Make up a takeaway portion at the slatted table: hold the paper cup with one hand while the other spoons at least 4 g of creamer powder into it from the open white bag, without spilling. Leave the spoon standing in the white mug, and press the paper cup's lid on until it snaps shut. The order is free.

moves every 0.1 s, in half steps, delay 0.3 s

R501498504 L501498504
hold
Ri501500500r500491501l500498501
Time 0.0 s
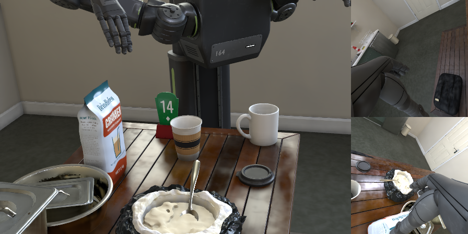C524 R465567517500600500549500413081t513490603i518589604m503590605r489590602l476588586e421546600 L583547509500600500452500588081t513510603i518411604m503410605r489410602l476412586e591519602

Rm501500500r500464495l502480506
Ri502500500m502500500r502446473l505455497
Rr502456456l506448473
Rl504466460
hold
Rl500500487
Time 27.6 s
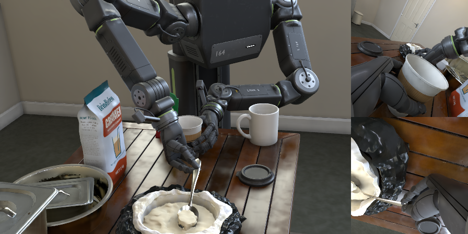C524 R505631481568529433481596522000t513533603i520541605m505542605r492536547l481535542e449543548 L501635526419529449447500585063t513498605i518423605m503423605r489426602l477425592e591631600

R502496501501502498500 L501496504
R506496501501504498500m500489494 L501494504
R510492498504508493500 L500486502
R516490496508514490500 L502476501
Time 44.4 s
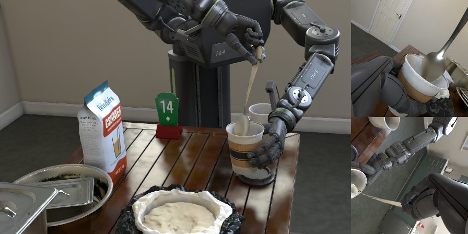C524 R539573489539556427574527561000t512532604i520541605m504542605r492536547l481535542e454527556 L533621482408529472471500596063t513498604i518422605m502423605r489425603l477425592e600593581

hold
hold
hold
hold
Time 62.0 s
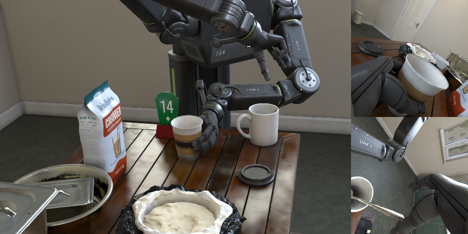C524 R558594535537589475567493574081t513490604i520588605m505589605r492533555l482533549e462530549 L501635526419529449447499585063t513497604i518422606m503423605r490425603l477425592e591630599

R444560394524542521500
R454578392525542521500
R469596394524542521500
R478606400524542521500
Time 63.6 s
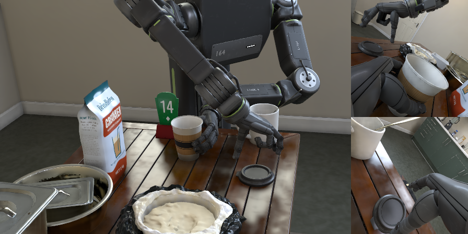C524 R541630494500600500598500519081t513490603i520588605m505590605r492533556l482533550e478546533 L501635526419529449447499584063t513497604i518422606m503423605r490425603l477425592e591630600

hold
Lt500490501i501506501m499501501r500500499
hold
hold
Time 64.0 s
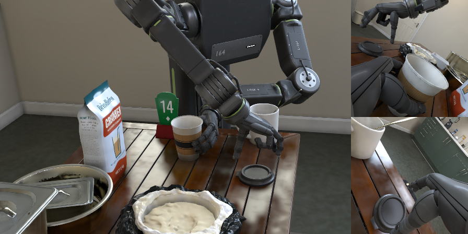C524 R541631494500600500598500519081t513490603i520588605m505590605r492533556l482533550e478546533 L501635526419529449447499585063t513497604i518422606m503423605r490425603l477425592e591630600

Li500507500r500502500
hold
hold
hold
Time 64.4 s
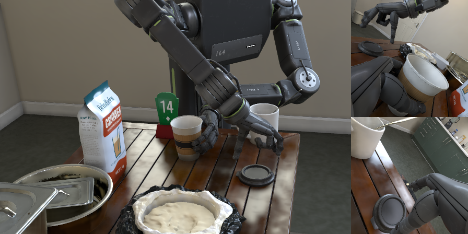C524 R541631494500600500598500519081t513490603i520588605m505590605r492533556l482533550e478546533 L501635526419529449447499585063t513497605i519421606m502423606r490424602l477425592e591630600

hold
hold
hold
hold
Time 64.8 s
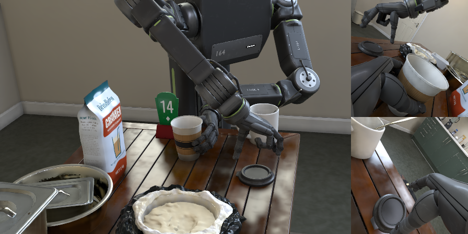C524 R541631494500600500598500519081t513490603i520588605m505590605r492533556l482533550e478546533 L501635526419529449447499585063t513497605i519422605m502423606r490425602l477425592e591630600

hold
hold
hold
Li499506500m501501499r500502500
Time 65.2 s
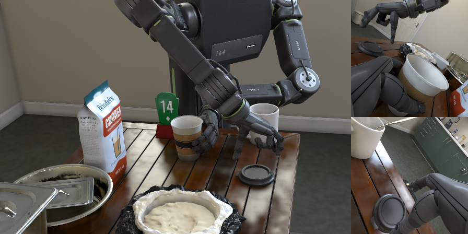C524 R541631494500600500598500519081t513490603i520588605m505590605r492533556l482533550e478546533 L501635526419529449447499585063t513497605i519422605m502423606r490425602l477425592e591630600

hold
hold
hold
hold
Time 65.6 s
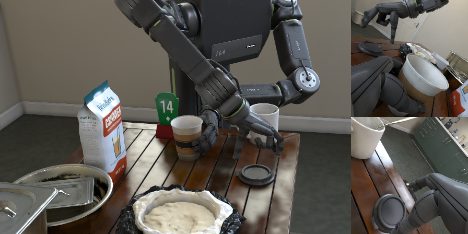C524 R541631494500600500598500519081t513490603i520588605m505590605r492533556l482533550e478546533 L501635526419529449447499585063t513497605i518422605m503423606r490425602l477425592e591630600

hold
hold
hold
hold
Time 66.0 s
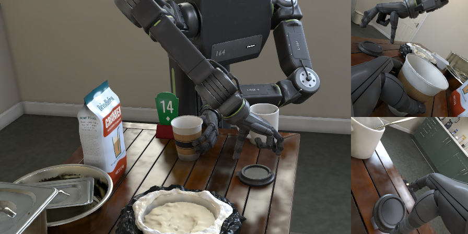C524 R541631494500600500598500519081t513490603i520588605m505590605r492533556l482533550e478546533 L501635526419529449447499585063t513497605i518422605m503423605r490425602l477425592e591630600

hold
hold
hold
hold
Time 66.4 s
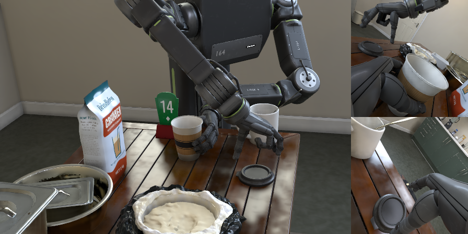C524 R541631494500600500598500519081t513490603i520588605m505590605r492533556l482533550e478546533 L501635526419529449447499585063t513497605i518422605m503423605r490425602l477425592e591630600

hold
hold
hold
hold
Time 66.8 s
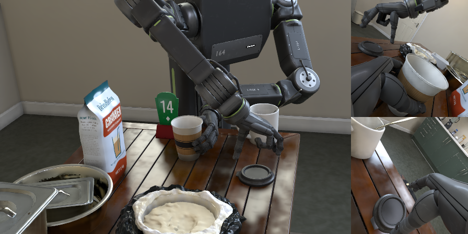C524 R541631494500600500598500519081t513490603i520588605m505590605r492533556l482533550e478546533 L501635526419529449447499585063t513497605i518422605m503423605r490425602l477425592e591630600

hold
hold
hold
hold
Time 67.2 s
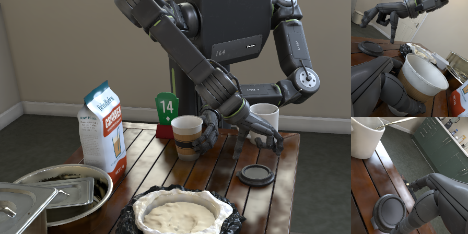C524 R541631494500600500598500519081t513490603i520588605m505590605r492533556l482533550e478546533 L501635526419529449447499585063t513497605i518422605m503423605r490425602l477425592e591630600

hold
Li499507501
hold
hold
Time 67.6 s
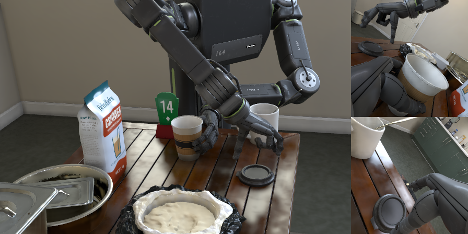C524 R541631494500600500598500519081t513490603i520588605m505590605r492533556l482533550e478546533 L501635526419529449447499585063t513497605i518422605m503423605r490425602l477425592e591630600

hold
hold
hold
hold
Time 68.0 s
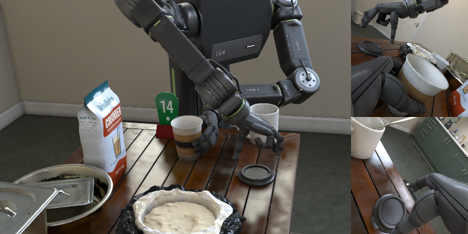C524 R541631494500600500598500519081t513490603i520588605m505590605r492533556l482533550e478546533 L501635526419529449447499585063t513497605i518422605m503423605r490425602l477425592e591630600

hold
hold
hold
hold
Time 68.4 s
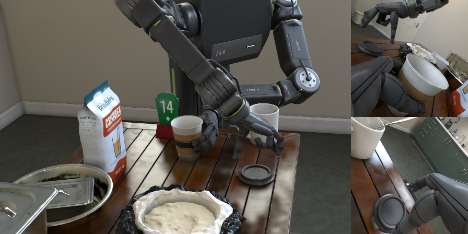C524 R541631494500600500598500519081t513490603i520588605m505590605r492533556l482533550e478546533 L501635526419529449447499585063t513497605i518422605m503423605r490425602l477425592e591630600

hold
hold
hold
hold
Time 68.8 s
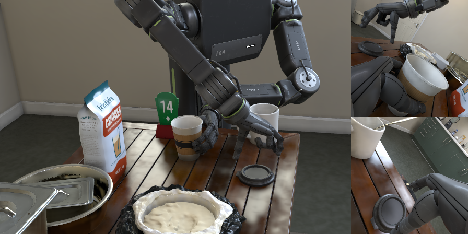C524 R541631494500600500598500519081t513490603i520588605m505590605r492533556l482533550e478546533 L501635526419529449447499585063t513497605i518422605m503423605r490425602l477425592e591630600

hold
hold
hold
R500508502
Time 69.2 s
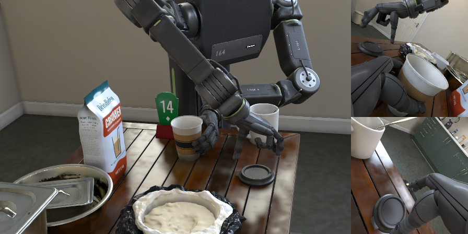C524 R541631494500600500598500519081t513490603i520588605m505590605r492533556l482533550e478546533 L501635526419529449447499585063t513497605i518422605m503423605r490425602l477425592e591630600

R501518504
R501536504
R501550504
R502554501
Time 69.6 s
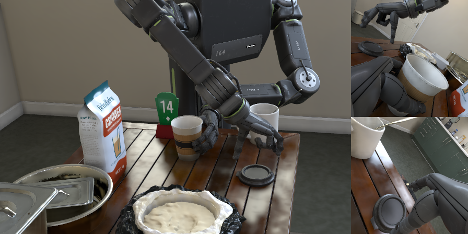C524 R541632494500600500598500519081t513490603i520588605m505590605r492533556l482533550e478547533 L501635526419529449447499585063t513497605i518422605m503423605r490425602l477425592e591630600

R502550501
R500536502
R501526504
hold
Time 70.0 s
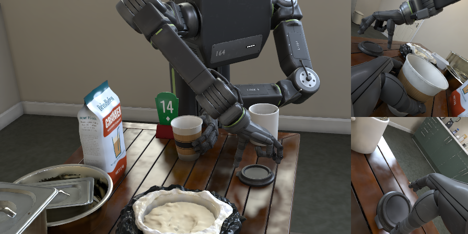C524 R541638494500600500598500519081t513490603i520588605m505590605r492533556l482533550e479551531 L501635526419529449447499584063t513497605i518422605m503423605r490425602l477425592e591630600

hold
hold
hold
hold
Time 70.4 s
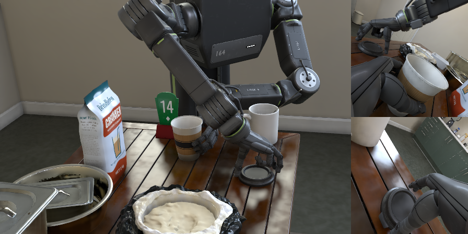C524 R541643494500600500598500519081t513490603i520588605m505590605r492533556l482533550e479554530 L501635526419529449447499585063t513497605i518422605m503423605r490425602l477425592e591630600

hold
Rt500509501i500495501m500495500
Rt500515501i500489501m500489500
Rt500514501i500489500m500488500
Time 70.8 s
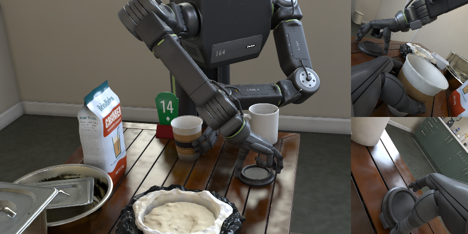C524 R542643495500600500598500519081t513490603i520588605m505590605r492533556l482533550e479554530 L501635526419529449447499585063t513497605i518422605m503423605r490425602l477425592e591630600

Rt500501500i500497500m500488500
Rt500504501i500504500m501500500
Rt500511501i499502501m500498500r500500498l500500498
Rt500516501i499498501m500496500l501500498
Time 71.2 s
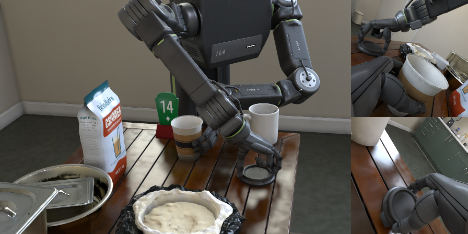C524 R542643495500600500598500519070t513498604i520580605m505581605r492533556l482533550e479554530 L501635526419529449447499585063t513497605i518422605m503423605r490425602l477425592e591630600

Rt500513501i499494501m500493500r500500497
Ri500493501m500490500l501501498
Rr500500498
Rt501512500i500495501r500500498l500500498
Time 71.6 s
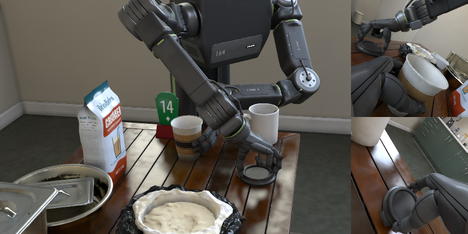C524 R541643495500600500598500519069t512501605i520582606m505583605r492533554l482533548e479554530 L501635526419529449447499585063t513497605i518422605m503423605r490425602l477425592e591630600

Rr500500498l500500498
hold
Rr500500498l500500498 Lt500491500r500503501
hold
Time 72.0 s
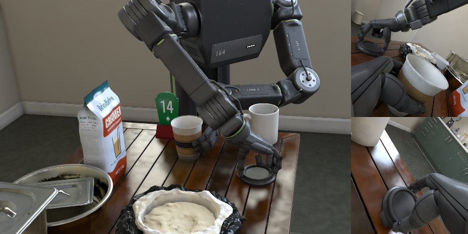C524 R542643495500600500598500519069t513501605i520581606m505583605r492533551l483534546e479554530 L501635526419529449447499585063t513497605i518422605m503423605r490425602l477425592e591630600

hold
Rr499501498l500501499 Lr501501500
hold
hold
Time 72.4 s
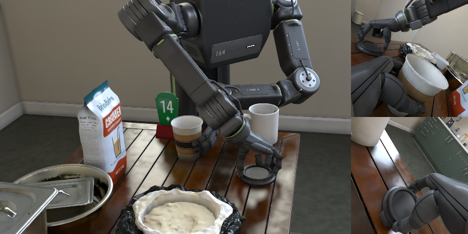C524 R542643495500600500598500519069t513501605i520581606m505583605r492533549l482534544e479554530 L501635526419529449447499585063t513497605i518422605m503423605r490425602l477425592e591630600

hold
hold
hold
hold
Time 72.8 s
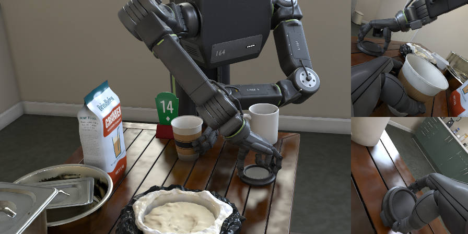C524 R542643495500600500598500519069t513501605i520581606m505583605r491534548l482535543e479554530 L501635526419529449447499585063t513497605i518422605m503423605r490425602l477425592e591630600

hold
hold
hold
hold
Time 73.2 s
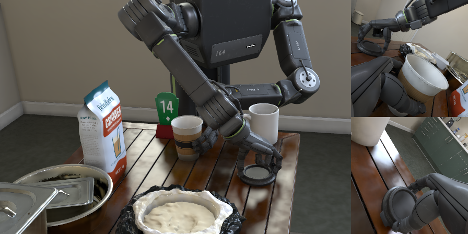C524 R542643495500600500598500519069t513501605i520581606m505583605r491534548l482535543e479554530 L501635526419529449447499585063t513497605i518422605m503423605r490425602l477425592e591630600

hold
hold
hold
hold
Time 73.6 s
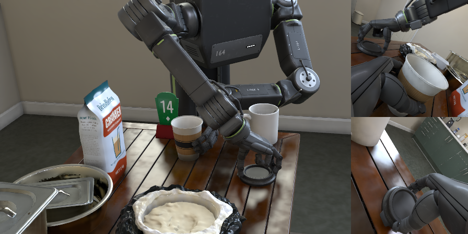C524 R542643495500600500598500519069t513501605i520581606m505583605r491534548l482535543e479554530 L501635526419529449447499585063t513497605i518422605m503423605r490425602l477425592e591630600

hold
hold
hold
hold
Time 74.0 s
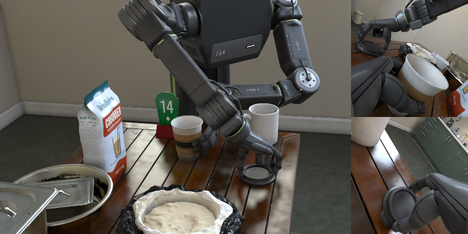C524 R542643495500600500598500519069t513501605i520581606m505583605r491534548l482535543e479554530 L501635526419529449447499585063t513497605i518422605m503423605r490425602l477425592e591630600

hold
Rt499512501i500496501r500501499l500501499
hold
hold
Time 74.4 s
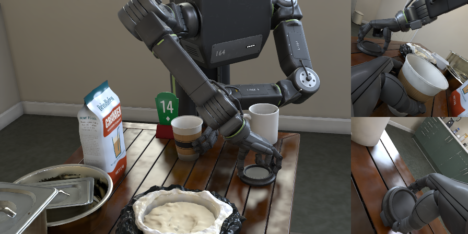C524 R542643495500600500598500519069t513501605i520581606m505583605r491534548l482535543e479554530 L501635526419529449447499585063t513497605i518422605m503423605r490425602l477425592e591630600

hold
hold
hold
hold
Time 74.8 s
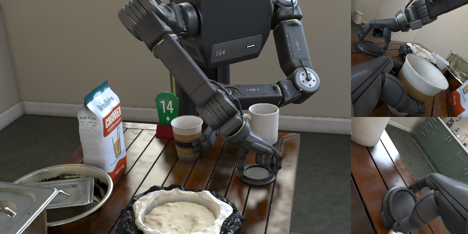C524 R542643495500600500598500519069t512501605i520581607m505583605r491535547l482536543e479554530 L501635526419529449447499585063t513497605i518422605m503423605r490425602l477425592e591630600

hold
hold
hold
Rt501512500m499490500r500501500
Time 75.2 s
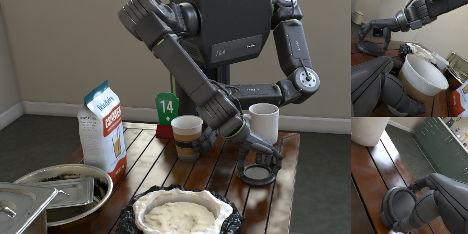C524 R542643495500600500598500519069t512501605i520581607m505583605r491535547l482536542e479554530 L501635526419529449447499585063t513497605i518422605m503423605r490425602l477425592e591630600

hold
Li500507501r499501500
hold
hold
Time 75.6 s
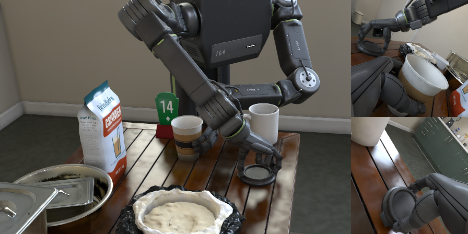C524 R542643495500600500598500519069t512501605i520581607m505582605r492536547l482536542e479554530 L501635526419529449447499585063t513497605i518422605m503423605r490425602l477425592e591630600

hold
hold
hold
hold
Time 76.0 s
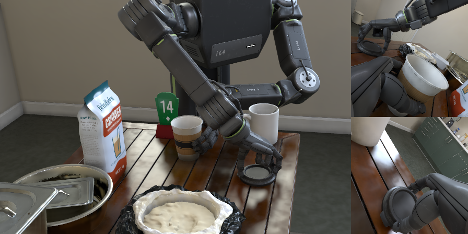C524 R542643495500600500598500519069t512501605i520581607m505582605r492536547l482536542e479554530 L501635526419529449447499585063t513497605i518422606m503423605r489425602l477425592e591630600

hold
hold
hold
hold
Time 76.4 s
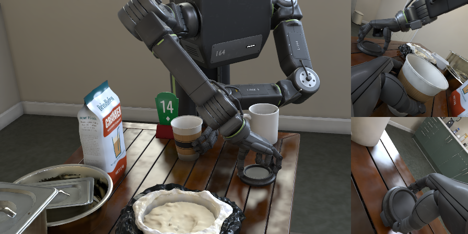C524 R542643495500600500598500519069t512501605i520581607m505582605r492536547l482536542e479554530 L501635526419529449447499585063t513497605i518422606m503423605r489425602l477425592e591630600

hold
hold
hold
hold
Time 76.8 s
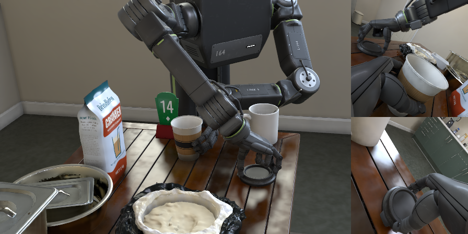C524 R542643495500600500598500519069t512501605i520581607m505582605r492536547l482536542e479554530 L501635526419529449447499585063t513497605i518422606m503423605r489425602l477425592e591630600

hold
hold
R500498502
R500494502
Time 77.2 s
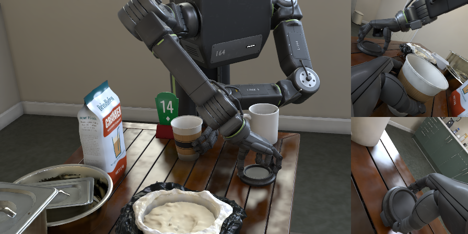C524 R542643495500600500598500519069t512501605i520581607m505582605r492536547l482536542e479554530 L501635526419529449447499585063t513497605i518422606m503423605r489425602l477425592e591630600

R499484502
R495472505
R485454514
R474438522
